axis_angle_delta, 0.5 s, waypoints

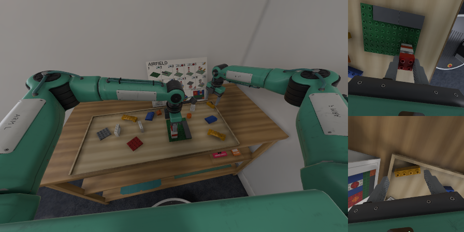R 745 -325 58, 0 1 -100, -84 -54 0, 77. L 506 -42 101, -1 1 -100, -100 -8 1, 30. Base. Camera 136 -9 570, 68 -6 -73, -9 -100 0

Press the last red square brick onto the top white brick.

right position: 0.0 0.0 0.0
left position: 0.0 0.0 -1.3; gripper: 1.9
base: 0.0 0.0 0.0
